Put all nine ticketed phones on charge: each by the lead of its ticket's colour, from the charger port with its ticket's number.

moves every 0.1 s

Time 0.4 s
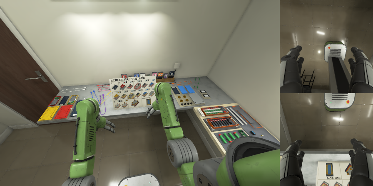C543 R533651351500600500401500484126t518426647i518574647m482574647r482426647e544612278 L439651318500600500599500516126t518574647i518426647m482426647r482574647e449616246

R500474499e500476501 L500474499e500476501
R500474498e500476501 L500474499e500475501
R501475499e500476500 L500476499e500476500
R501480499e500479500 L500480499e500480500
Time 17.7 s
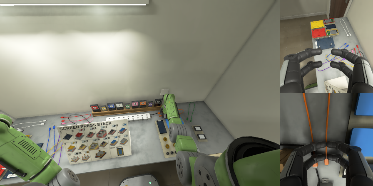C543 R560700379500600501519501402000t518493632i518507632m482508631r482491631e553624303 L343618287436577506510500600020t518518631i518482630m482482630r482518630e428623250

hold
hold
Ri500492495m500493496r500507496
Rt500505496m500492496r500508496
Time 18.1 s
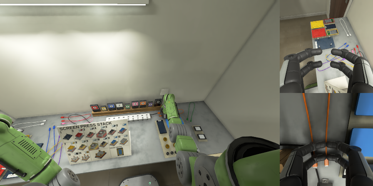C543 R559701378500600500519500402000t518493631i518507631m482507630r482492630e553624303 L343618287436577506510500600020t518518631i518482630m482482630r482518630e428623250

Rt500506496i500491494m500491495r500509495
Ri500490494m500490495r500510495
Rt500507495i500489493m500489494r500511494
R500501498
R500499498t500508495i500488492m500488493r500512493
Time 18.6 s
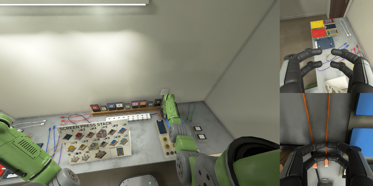C543 R560701378500600500519500402000t518493631i518507631m482507630r482492630e553624303 L343618287436577506510500600020t518518631i518482630m482482630r482518630e428623250

R500494498i500487492m500487493r500513493
R500487499t500509494i500486491m500486492r500514492
R501480499501500500500m500486491r500515491
R501475499503501499500t500510493i500485490m500485490
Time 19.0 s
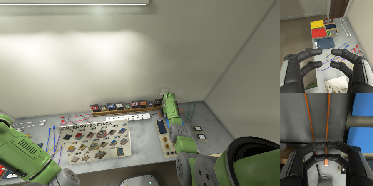C543 R559696378500600501519501402000t518493631i518507631m482507631r482492631e553623301 L343618287436577506510500600020t518518631i518482630m482482630r482518630e428623250

R500469497506502498500i500484489m500484489r500516489
R500457496512503496500t500511493r500517489
R501446494517504494500t500511492i500483488m500483488r500518488
R501437494520504493500t500512491i500482487m500482487
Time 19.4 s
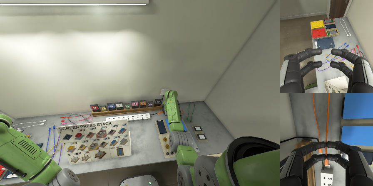C544 R560680377506598516516515402000t518493631i518507631m482507631r482492631e551625290 L343618286436577506510500600020t518518631i518482630m482482630r482518630e428623249

R500434495521504493500i500481487m500481487r500519487
R499433498521504492500t500513491i500480486m500481486r500520486
R499433500520504492500t500513490i500480485m500480485
R499433501520504492500t500514490i500479485m500479485r500521485
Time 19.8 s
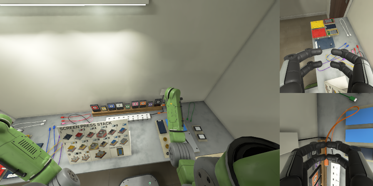C543 R560652377517588544514542410000t518493631i518506631m482507631r482492631e548626279 L343618287436577506510500600020t518518631i518482630m482482630r482518630e428623250

R499433501520503492500t500514489i500478484m500478484r500522484
R499434500520503493500t500515489i500478483m500478483
R498434498520503493500t500515488i500477482m500477482r500523482
R497434496519502493500t500516488r500524482
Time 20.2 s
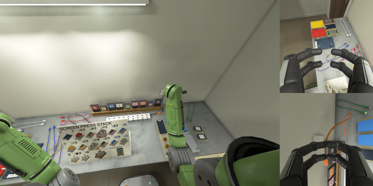C543 R559624378528570566515564425000t518493631i518506631m482507631r482492631e547625274 L343618287436577506510500600020t518518631i518482630m482482630r482518630e428623250

R495435495519502493500t500516487i500476480m500476481r500525481
R493436492519502493500i500475480
R489436489519501493500t500517487m500475480r500526480
R485438484519500493500t500517486i500474479m500474479r500526479
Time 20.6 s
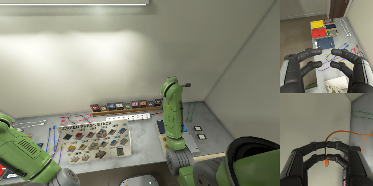C543 R556597376535547581521580444000t518494631i518506631m482507631r482492631e544624273 L343618287436577506510500600020t518518631i518482630m482482630r482518630e428623250

R479443479518500494500t500518485i500474477m500473478r500527478
R471451472517498495500i500473477m500473477
R463460467516497495500t500519485m500472477r500528477
R457472461514495495500t500519484i500472476m500472476r500529476
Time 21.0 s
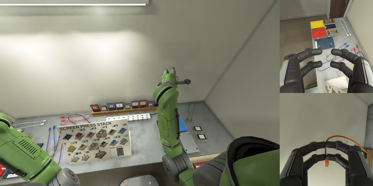C543 R545575365536523590529590466000t518494631i518506631m482507631r482492631e540624268 L343618287436577506510500600020t518518631i518482630m482482630r482518630e428623250

R453484458512494496500i500471475m500471475r500529475
R451493457510492496500t500520483i500471474m500471474r500530474
R458498463507493497500i500470473m500470473
R477500479504496498500t500521482i500470472r500531473
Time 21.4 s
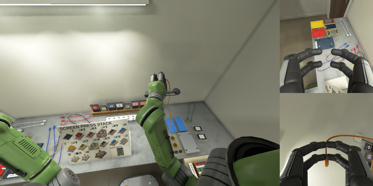C543 R525570349528508596536592482000t518494631i518506631m482507631r482492631e540628258 L343618287436577506510500600020t518518631i518482630m482482630r482518630e428623250

R493501493i500469472m500469472r500531472
Rt500521481i500469471m500469471r500532471
Rt500522481i500468470m500468470
Rt500522480i500468469r500533469
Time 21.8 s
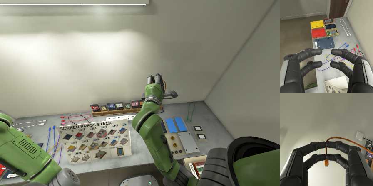C543 R523571347527506596537592484000t518494631i518506631m482507631r482492631e540629257 L343618287436577506510500600020t518518631i518482630m482482630r482518630e428623250

Rm500467469
Rt500523479i500467468m500467468r500533468
Ri500466467m500466467r500534467
Rt500523478i500466466m500466466
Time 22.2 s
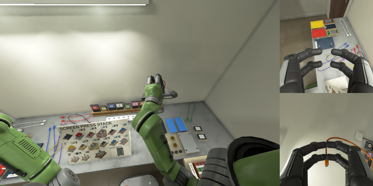C543 R523571347527506596537592484000t518494631i518506631m482507631r482492631e540629257 L343618287436577506510500600020t518518631i518482630m482482630r482518630e428623250

Rr500535466
Rt501524478i500466465m500465465r500535465
R501500499
R491501489501497499500
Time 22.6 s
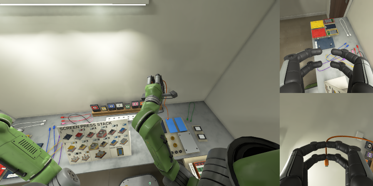C543 R523571347527507596537592483000t519495631i518506631m482507631r482492631e540629257 L343618287436577506510500600020t518518631i518482630m482482630r482518630e428623250

R472503472504493498500t499524478
R458505458506490496500
R453507453507489496500
R454512453507488495500
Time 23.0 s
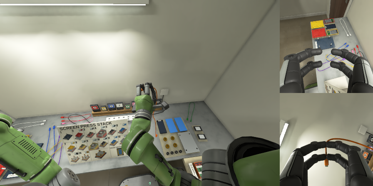C543 R508573333515499599542591494000t519495631i518506631m482507631r482492631e544632252 L343618287436577506510500600020t518518631i518482630m482482630r482518630e428623250

R456518454507487494500i500465464
R460528458507486491500
R466540464507487489500
R480549481506489485500
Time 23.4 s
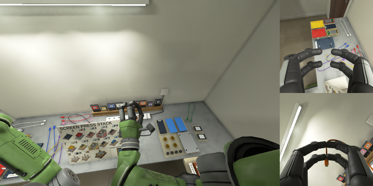C543 R491583316496489599552585512000t519495631i518506631m482507631r482492631e555636250 L343618287436577506510500600020t518518631i518482630m482482630r482518630e429623251

R498555504504492481500
R513554526502496479500
R523546540501500480500
R527538548501502480500
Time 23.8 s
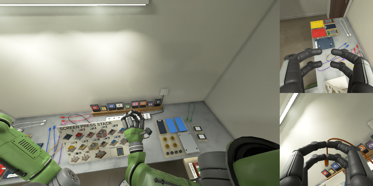C543 R493604324486487598572567519000t519495631i518506631m482507631r482492631e572636244 L343618287436577506510500600020t518518631i518482630m482482630r482518630e428623250

R527531552502503481500
R525527555503503482500
R522524558504504483500
R518523560504504484500
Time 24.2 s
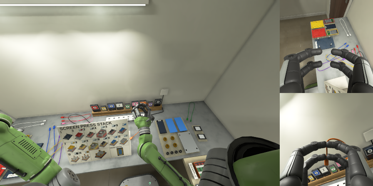C543 R502616347487486598588545518000t519495631i518506631m482507631r482492631e566637234 L343618287436577506510500600020t518518631i518482630m482482630r482518630e428623251

R514522562504504484500
R510524563503504484500
R507526563502503485500m500465464
R505530559501502484500
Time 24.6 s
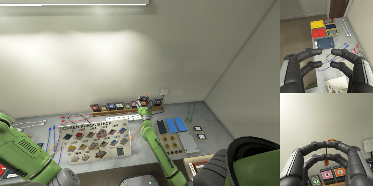C543 R506626372489484598596524515000t519495631i518506631m482507631r482492631e552642244 L343618287436577506510500600020t518518631i518482630m482482630r482518630e428623250

R504533555500502484500
R503534546499501485500
R502532536498500487500
R501527524498500491500
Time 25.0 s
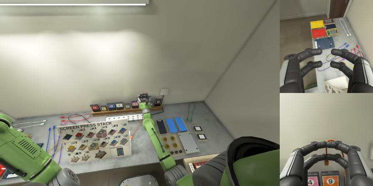C543 R507640391487486598599503514000t519495631i518506631m482507631r482492631e545645258 L343618287436577506510500600020t518518631i518482630m482482630r482518630e428623250

R500520513
R500513505
R501506501
hold
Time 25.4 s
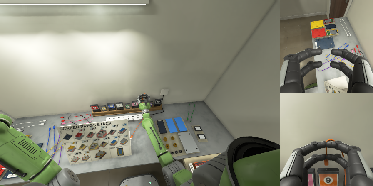C543 R507647395487488598599500513000t519495631i518506631m482507631r482492631e543647262 L343618287436577506510500600020t518518631i518482630m482482630r482518630e428623250

hold
hold
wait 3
R501498499
hold
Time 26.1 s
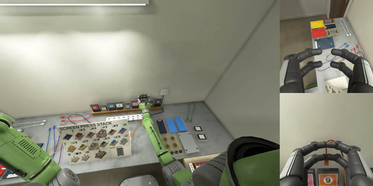C543 R507646395487488598599500513000t519495631i518506631m482507631r482492631e543647262 L343618287436577506510500600020t518518631i518482630m482482630r482518630e428623250

hold
hold
R502501500499500499500
R502503500
R503504500498500499500
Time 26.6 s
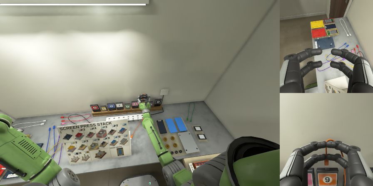C543 R507647396487489599599499513000t519495631i518506631m482507631r482492631e543646262 L343618287436577506510500600020t518518631i518482630m482482630r482518630e428623250

R503504500
R502504500499501500500
R501504500
R501503499
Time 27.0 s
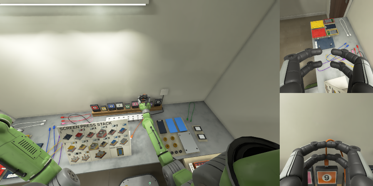C543 R507649396488490599599499512000t519495631i518506631m482507631r482492631e543646263 L343618287436577506510500600020t518518631i518482630m482482630r482518630e428623250

R501503499
R501504498
R502506498
R502508498
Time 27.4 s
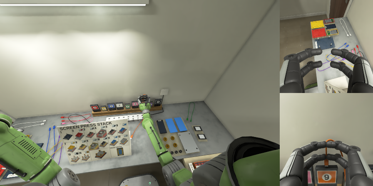C543 R508650396488490599599499512000t519495631i518506631m482507631r482492631e543647263 L343618287436577506510500600020t518518631i518482630m482482630r482518630e428623251

R502510498
R502512498
R502514498
hold
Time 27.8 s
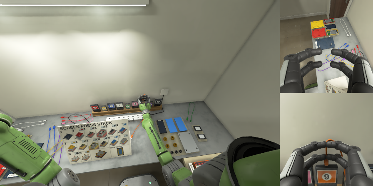C543 R508650397488489599599500512000t519495631i518506631m482507631r482492631e543647264 L343618287436577506510500600020t518518631i518482630m482482630r482518630e428623251

R502513498
hold
hold
hold
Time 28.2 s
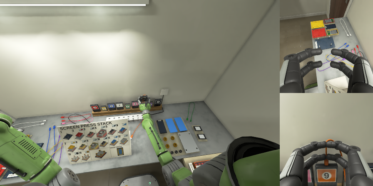C543 R508651397488489599599500512000t519495631i518506631m482507631r482492631e543647264 L343618287436577506510500600020t518518631i518482630m482482630r482518630e428623251

R501507498
R501504498
R501501499
R501499500
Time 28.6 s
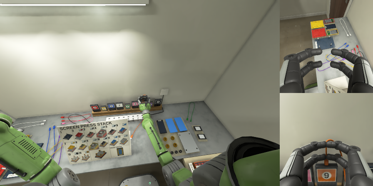C543 R508651396488490599599499512000t519495631i518506631m482507631r482492631e543647263 L343618287436577506510500600020t518518631i518482630m482482630r482518630e428623250

R501497499
R501495498
hold
hold
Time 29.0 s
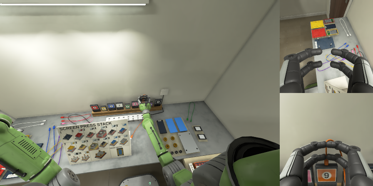C543 R508650396488491599599499512000t519495631i518506631m482507631r482492631e544647262 L343618287436577506510500600020t518518631i518482630m482482630r482518630e428623250

hold
hold
R501501500
R501503500i500466465m500465465r500535465
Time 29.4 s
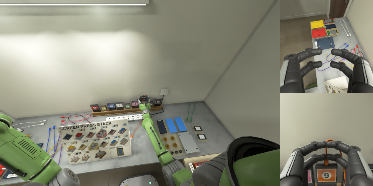C543 R508650396488490599599499512000t519495631i518506631m482507631r482492631e543647262 L343618287436577506510500600020t518518631i518482630m482482630r482518630e428623250

R501503499t500516485i500474476m500473476r500528476
Rt500501495i500493492m500492492r500509492
Rt500490500i500509499m500508499r500494499
Rt499488501i500512500m500510499r500491499
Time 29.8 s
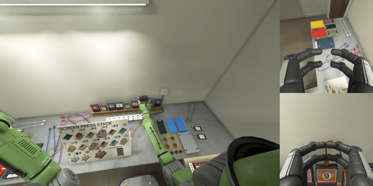C543 R508651396488490599599499512002t519490629i518508629m482509629r482491629e543647263 L343618287436577506510500600020t518518631i518482630m482482630r482518630e428623250

Rt499488502i500514502m500511501r500489501
Rt500495501i500507501m500506501r500494501
Rt500500499i500501500m500502500
R501499497t500501500r500501500
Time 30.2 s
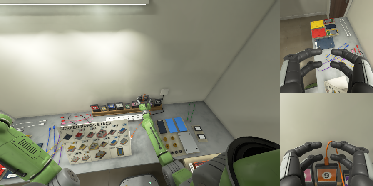C543 R508651396488491599599499512019t518483630i518518631m482517630r482483631e543647263 L343618287436577506510500600020t518518631i518482630m482482630r482518630e428623250

R502498489t500501500m500499500
R504496477
R510494463498505502500
R519493453496511504500
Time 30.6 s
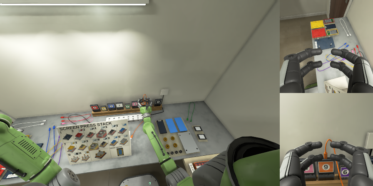C543 R509650387490492599599500510018t518483631i518517630m482517630r482484630e546646254 L343618287436577506510500600020t518518631i518482630m482482630r482518630e428623250

R531496455491519506500
R542499463487523507500e513490476
R548503474482525507500e507492488
R551506483479524506500
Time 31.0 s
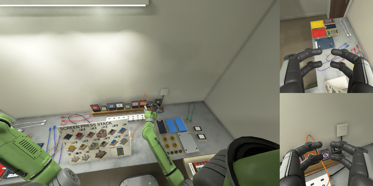C543 R528651372522513597597508477017t518483631i518517630m482516630r482484630e552643244 L343619287436577506510500600020t518518631i518482630m482482630r482518630e428623251

R552507488477523505500
R553508489476522505500
R554506490475520506500
R555506490474518507500
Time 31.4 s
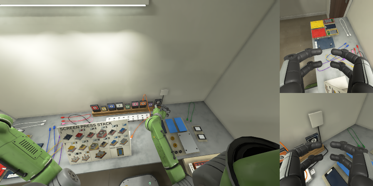C543 R550655367545546577586502449017t518483631i518517630m482516630r482484630e550639247 L343619287436577506510500600020t518518631i518482630m482482630r482518630e429623250

R557506490472515508500
R559507491471513509500
R562507490471509511500
R564507489472506513500
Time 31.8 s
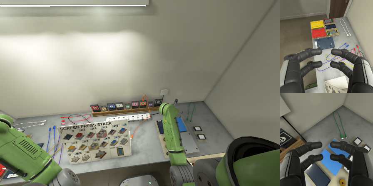C543 R574659362546577545578490439017t518483631i518517630m482516630r482484630e548633258 L343619287436577506510500600020t518518631i518482630m482482630r482518630e429623250

R567507488473503515500
R568508487474500517500
R569509487477496519500
R567509487480494520500
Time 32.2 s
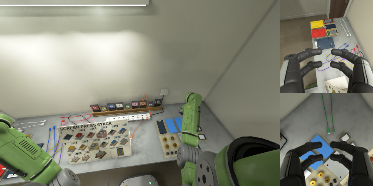C543 R601664357523596515582489444017t518483631i518517630m482516630r482484630e557624276 L343619287436577506510500600020t518518631i518482630m482482630r482518630e429623250

R559507489485494518500
R549506490489494515500
R535505491493495511500
R523503493495496508500
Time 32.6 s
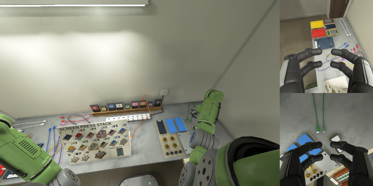C543 R618667353502600501588499452017t518483631i518517630m482516630r482484630e573614288 L342618287436577506510500600020t518518631i518482630m482482630r482518630e428623250

R511501496
R503499498499499501500
hold
hold
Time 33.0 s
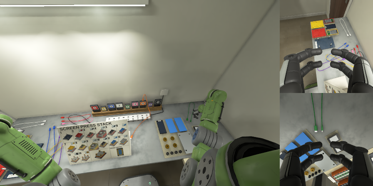C543 R620667353500600499588500453017t518483631i518517630m482516630r482484630e576612290 L343619287436577506510500600020t518518631i518482630m482482630r482518630e428623250

hold
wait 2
R499500499
hold
hold
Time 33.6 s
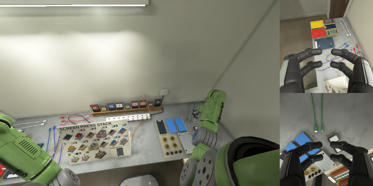C543 R620667353500600499588500453017t518483631i518517630m482516630r482484630e576612290 L343619287436577506510500600020t518518631i518482630m482482630r482518630e428623250

hold
B504500500
B514499500
B526498500
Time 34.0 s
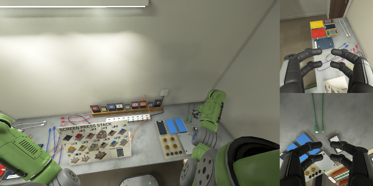C543 R620666354500600500588500453017t518483631i518517630m482516630r482484630e576612291 L342618288436576507510500600020t518518631i518482630m482482630r482518630e428623251

B533497500
B531497500
B519498500
hold
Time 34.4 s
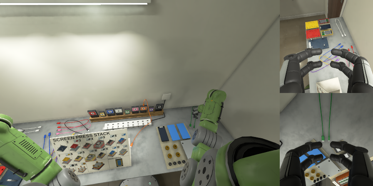C544 R620668351500600499588499453017t518483631i518517630m482516630r482484630e576612287 L343619286436577506510501600020t518518631i518482630m482482630r482518630e428623246

hold
hold
hold
hold
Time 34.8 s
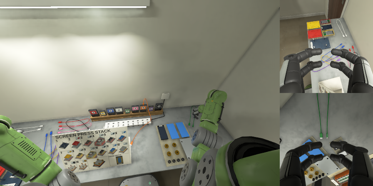C543 R620666353500600500588500453017t518483631i518517630m482516630r482484630e576612292 L343618287436576507510499600020t518518631i518482630m482482630r482518630e428623252

hold
hold
hold
hold
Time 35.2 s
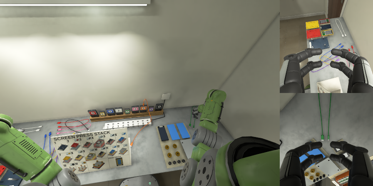C544 R620667352500600499588500453017t518483631i518517630m482516630r482484630e576612288 L343619286436577506510501600020t518518631i518482630m482482630r482518630e428623248

hold
R500504500
R499512507
R498522514500501500500
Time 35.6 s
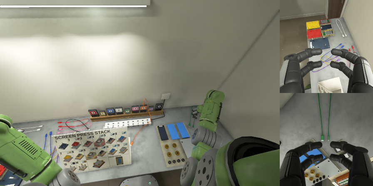C543 R620670355500600499588500453017t518483631i518517630m482516630r482484630e576613292 L343619287436577506510500600020t518518631i518482630m482482630r482518630e428623251

R499528517
R499528515 L500500500
R500524512
R499517508502501500500 L500499497
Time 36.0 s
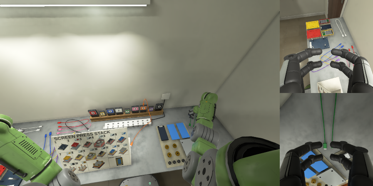C544 R619681360499600499588500452017t518483631i518517630m482516630r482484630e578615295 L342619287436577506510500600020t518518631i518482630m482482630r482518630e428623249

R499512505
R499505502
R499502500
hold
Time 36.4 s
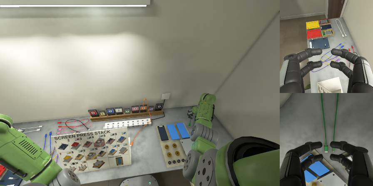C543 R619684362499600500587501452017t518483631i518517630m482516630r482484630e578616297 L343619287436577506510500600020t518518631i518482630m482482630r482518630e428623250

hold
R500506499500500499500
R499514499
R498521499
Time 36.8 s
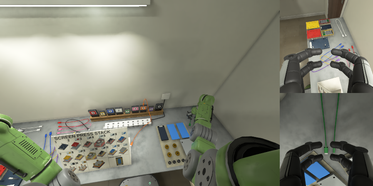C543 R619688362500600500587500452017t518483631i518517630m482516630r482484630e578617297 L343619287436577506510500600020t518518631i518482630m482482630r482518630e428623250

R499522500
R499520500
R500517499
R500515499
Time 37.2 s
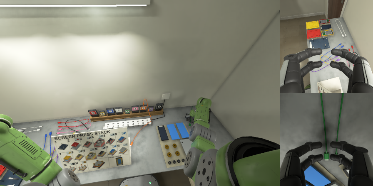C543 R619696362500600500588500452017t518483631i518517630m482516630r482484630e578619298 L343619287436577506510500600020t518518631i518482630m482482630r482518630e428623250

R500514499
R499512499
R499508499
R500506499
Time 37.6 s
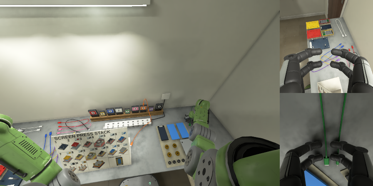C543 R619701362500600500587500452017t518483631i518517630m482516630r482484630e578620298 L343619287436577506510500600020t518518631i518482630m482482630r482518630e428623250

R500505498
hold
Rm500501501
Rt500502500i500497500m500499501r500503500
